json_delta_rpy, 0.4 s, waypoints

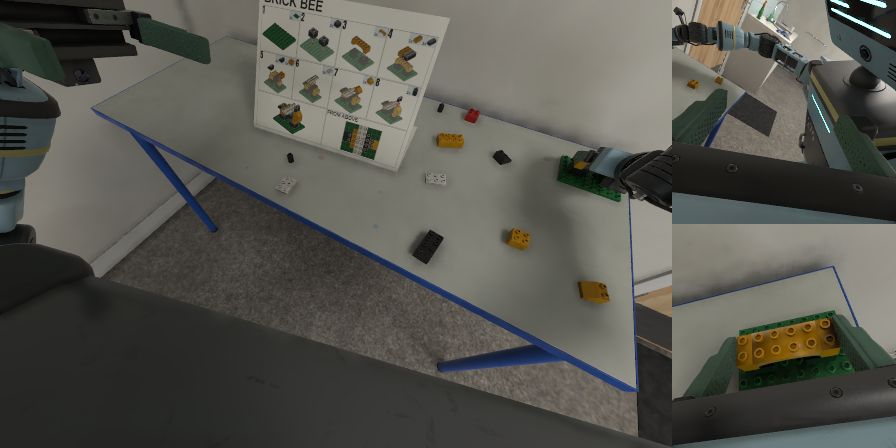R 771 -463 47, 80 -23 -56, -27 -96 0, 94. L 376 223 361, -16 -98 -7, -94 13 33, 110. Base. Camera 209 18 451, 52 14 -84, 26 -97 0

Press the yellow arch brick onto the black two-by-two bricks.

{"right": {"position": {"x": 0.0, "y": 0.0, "z": -2.0}, "rotation": {"roll": 0.0, "pitch": -0.1, "yaw": 0.0}, "grip": 0.97}, "left": {"position": {"x": 0.2, "y": -0.2, "z": 0.1}}}
